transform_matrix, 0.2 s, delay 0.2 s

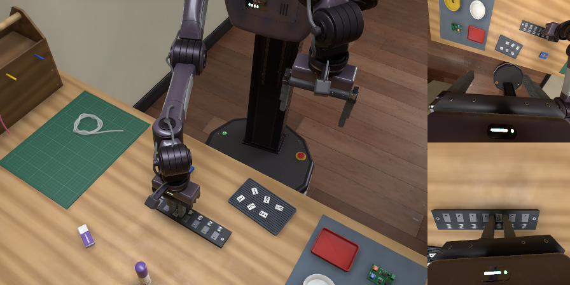R 665 -55 823, 5 -1 -100, -11 -99 0, 17. L 526 207 1162, 0 0 -100, 0 -100 0, 110. Camera 1141 230 1778, -59 -23 -78, -37 93 0
right matrix: 0.993 -0.108 0.048 0.665 -0.108 -0.994 -0.009 -0.055 0.049 0.004 -0.999 0.823; gripper: 0.017
left matrix: 1.000 0.000 -0.001 0.526 0.000 -1.000 -0.001 0.207 -0.001 0.001 -1.000 1.162; gripper: 0.110

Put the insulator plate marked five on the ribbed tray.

right matrix: 0.993 -0.109 0.048 0.664 -0.109 -0.994 -0.009 -0.059 0.049 0.004 -0.999 0.821
left matrix: 1.000 0.000 0.000 0.526 0.000 -1.000 0.000 0.208 0.000 0.000 -1.000 1.161
